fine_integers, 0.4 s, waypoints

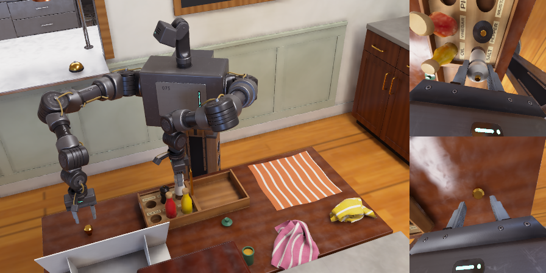R 584 -300 92, 0 0 -100, 49 -87 0, 54. L 355 21 127, 0 0 -100, -91 -42 0, 39. Base. Camera 1634 423 1272, -80 -18 -57, -19 98 -4
58400,-30029,9195,30355,7991,-36,5420,35474,2105,12658,26466,-16897,-10,3895,0,0,0

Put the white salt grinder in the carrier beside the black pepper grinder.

58404,-30023,9200,30356,7988,-37,5420,35370,2047,11696,26460,-16896,-12,3504,1,0,-3
